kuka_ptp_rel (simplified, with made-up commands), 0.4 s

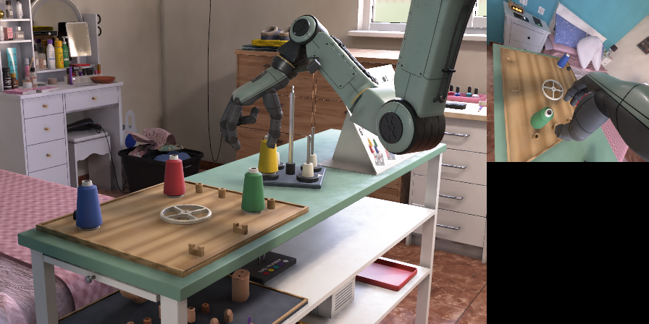R joints 23 5 117 34 -102 -53, 512 -55 164, 1 -1 -100, 74 67 0, 59, tips 20 17 149, 31 95 150, 8 95 150, -13 48 80. Torso joints 752. Base. Camera -245 1083 464, 55 -80 -25, -82 -57 1

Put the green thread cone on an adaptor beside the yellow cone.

PTP_REL {A1 -0.57, A2 -1.33, A3 -1.24, A4 0.11, A5 1.56, A6 -2.18}
GRIP(58.7)
